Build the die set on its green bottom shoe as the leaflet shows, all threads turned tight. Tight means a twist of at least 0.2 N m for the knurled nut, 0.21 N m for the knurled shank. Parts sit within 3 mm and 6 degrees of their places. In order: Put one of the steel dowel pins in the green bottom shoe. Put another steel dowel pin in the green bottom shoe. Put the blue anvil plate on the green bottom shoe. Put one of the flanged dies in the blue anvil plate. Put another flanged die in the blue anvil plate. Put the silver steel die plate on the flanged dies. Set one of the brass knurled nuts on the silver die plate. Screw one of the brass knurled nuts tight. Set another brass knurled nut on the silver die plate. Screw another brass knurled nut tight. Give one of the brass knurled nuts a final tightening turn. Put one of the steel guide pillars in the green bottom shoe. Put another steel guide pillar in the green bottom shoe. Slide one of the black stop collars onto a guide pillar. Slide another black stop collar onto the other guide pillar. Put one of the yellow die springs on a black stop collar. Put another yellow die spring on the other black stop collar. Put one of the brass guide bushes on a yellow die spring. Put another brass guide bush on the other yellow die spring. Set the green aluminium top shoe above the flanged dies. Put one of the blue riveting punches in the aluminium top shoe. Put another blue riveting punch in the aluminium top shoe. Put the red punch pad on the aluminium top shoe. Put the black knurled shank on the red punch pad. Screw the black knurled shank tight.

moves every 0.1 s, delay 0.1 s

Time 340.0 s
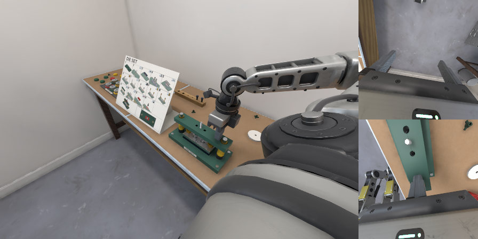C539 R535593333500600500570500571000e600519308 L394534266500600500431500428110e398490195 E454540

R501512500
R501515500
R502517500
R502518500
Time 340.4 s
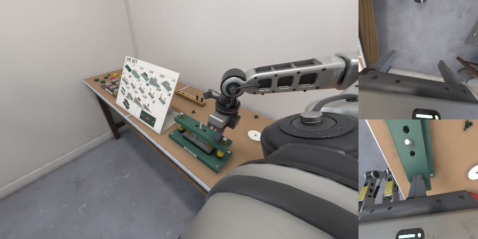C539 R535593334500600501570500571000e600519308 L394534266500600500431500428110e398490196 E454540

hold
hold
R500509500
R499501501
R499496500
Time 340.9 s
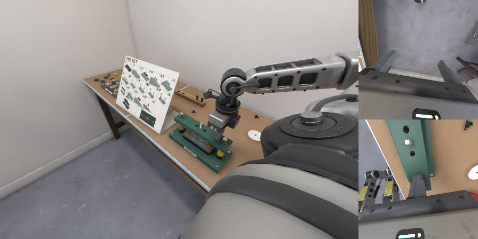C539 R535593333500600500570500571000e599519308 L393533266500600500431500428110e398490195 E454540

R499493500
R500493500
hold
hold
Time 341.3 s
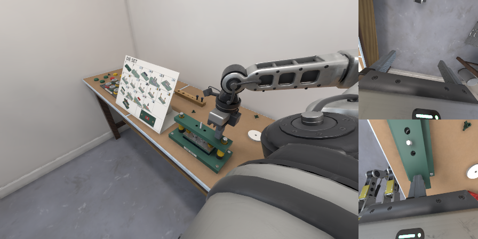C539 R534591333500600500570500571000e600519307 L394533266500600500431500428110e398490195 E454540

hold
R500490500
R500479500
R500475500
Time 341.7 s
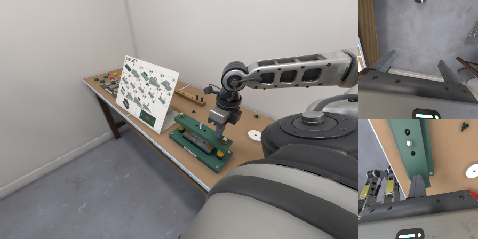C539 R534588333500600500570500571000e600519307 L394533266500600500431500428110e398490195 E454540

R500478500e503504497
R500487500
hold
R500500500
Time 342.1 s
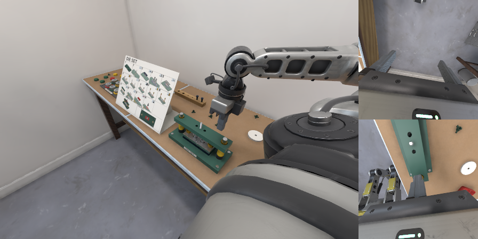C539 R535580333500600500570500571000e601520305 L394533266500600500431500428110e398490195 E454540

hold
B502500500
B510500500
B524500500
B539500500
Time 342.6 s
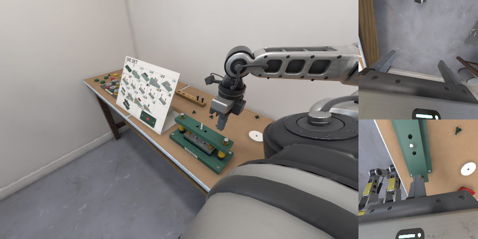C539 R534580333500600500570500571000e601520305 L393533266500600500431500428110e398490195 E454540

B549500499
B549500499
B541500500
B526500500
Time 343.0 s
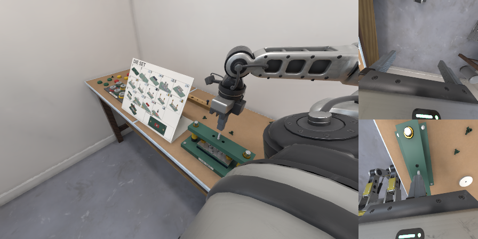C540 R535580333500600500570500571000e601520305 L394534266500600500431500428110e398490195 E454540

hold
hold
hold
hold
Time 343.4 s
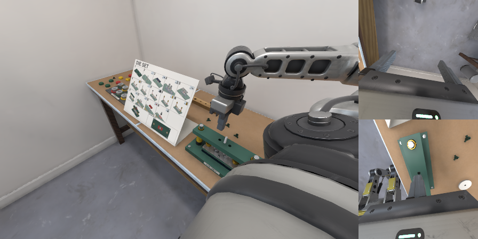C539 R534580333500600500570500571000e601520306 L394533266500600500431500428110e397490195 E454540

hold
hold
R503501512
R506502526
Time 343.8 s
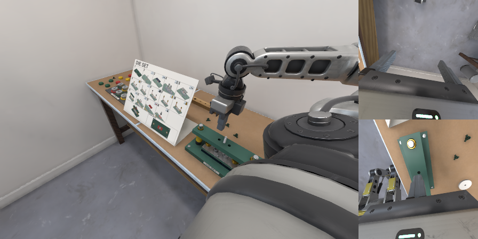C539 R535580334500600500570500571000e601520305 L394533266500600500431500428110e398490195 E454540

R509505539
R512507548500500500534
R513510552
R513512553
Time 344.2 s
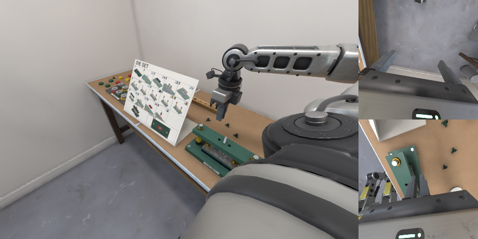C539 R539583352500600500570501571024e599521310 L394533266500600500431500428110e398490195 E454540

R513513553
R513515553
R513517552
R513518552
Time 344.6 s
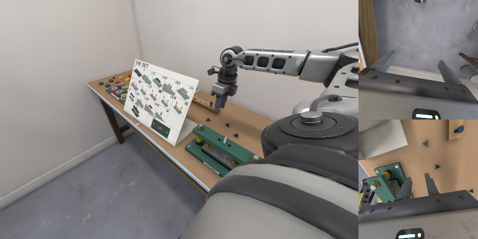C539 R544589374499600499570501571034e593526319 L394533266500600500431500428110e398490195 E454540

R512519551
R512520551
R511521549
R510521545
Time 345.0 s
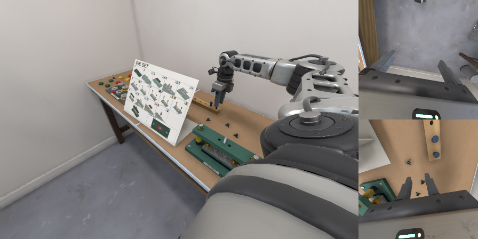C539 R550598398499600499570501571034e578537332 L394533266500600500431500428110e398490195 E454540

R508519536
R506515527
R504508516
hold
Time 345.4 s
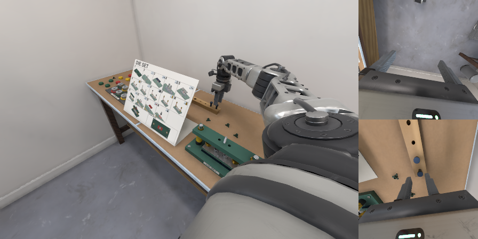C539 R553605410499600499570501571034e565543338 L394533266500600500431500428110e398490195 E454540

R500500502
hold
hold
hold
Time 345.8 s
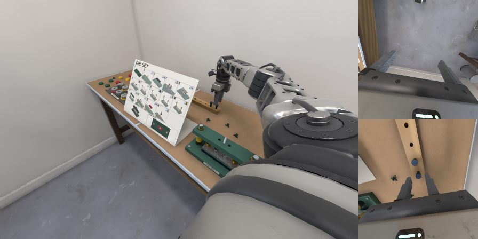C539 R553605410500600500570500571034e563543339 L394533266500600500431500428110e398490195 E454540

hold
hold
R501499499
hold
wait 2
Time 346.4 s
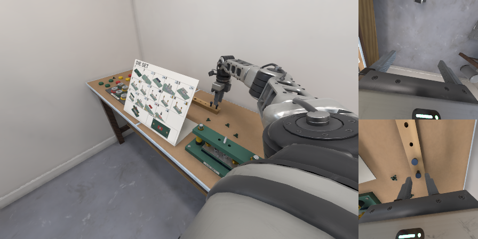C539 R554605410500600500570500571034e563543339 L394533266500600500431500428110e398490195 E454540

R500507501
R500513501
R499512501
R499506500
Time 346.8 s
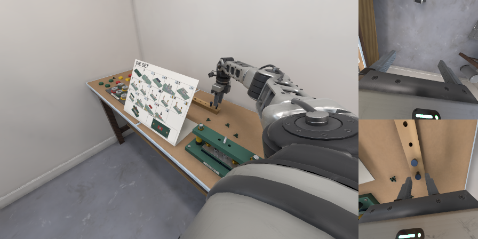C539 R554607410500600500570500571034e562544339 L394533266500600500431500428110e398490195 E454540

R500503500500499500500
hold
hold
hold
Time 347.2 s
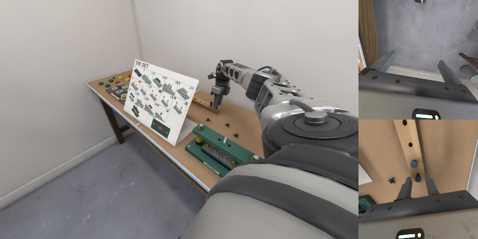C539 R553609411500600500569500572034e561545339 L394533266500600500431500428110e398490195 E454540

R500500500500500500466
hold
hold
hold
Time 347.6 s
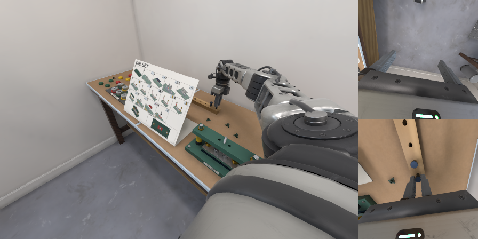C539 R553609411500600500569500572014e561545339 L394533266500600500431500428110e398490195 E454540

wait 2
R500491500
R500480499
R499471496
R498466491
